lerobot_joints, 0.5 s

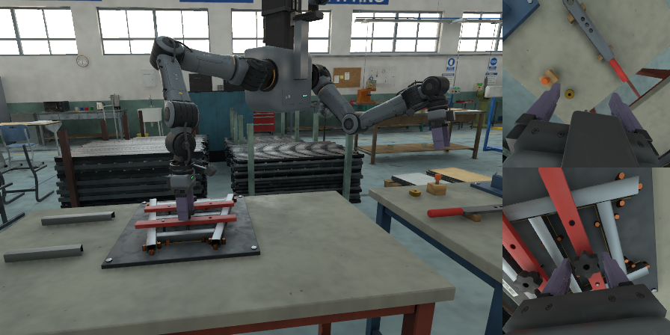R joints 53 112 -95 99 -49 8 -141, 154 -676 62, 0 0 -100, 64 -77 0, 58. L joints 44 -11 -10 75 -2 -106 17, 658 76 209, 24 -7 -97, -1 -100 7, 94. Torso joints 491. Base. Camera 858 -1142 409, -66 71 -25, 74 68 -2
{"right_j1.pos": 52.5, "right_j2.pos": 112.4, "right_j3.pos": -94.9, "right_j4.pos": 99.0, "right_j5.pos": -48.6, "right_j6.pos": 7.6, "right_j7.pos": -141.1, "right_grip.pos": 61, "left_j1.pos": 44.1, "left_j2.pos": -11.3, "left_j3.pos": -9.8, "left_j4.pos": 75.2, "left_j5.pos": -2.4, "left_j6.pos": -106.2, "left_j7.pos": 17.0, "left_grip.pos": 100, "t1.pos": 490.5, "forward.pos": 0.0, "left.pos": 0.0, "turn_left.pos": 0.0}

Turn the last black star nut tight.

{"right_j1.pos": 53.3, "right_j2.pos": 112.3, "right_j3.pos": -95.3, "right_j4.pos": 98.9, "right_j5.pos": -49.1, "right_j6.pos": 7.2, "right_j7.pos": -134.3, "right_grip.pos": 34, "left_j1.pos": 44.1, "left_j2.pos": -11.3, "left_j3.pos": -9.8, "left_j4.pos": 75.2, "left_j5.pos": -2.4, "left_j6.pos": -106.2, "left_j7.pos": 17.0, "left_grip.pos": 100, "t1.pos": 490.5, "forward.pos": -0.1, "left.pos": -0.1, "turn_left.pos": 0.0}
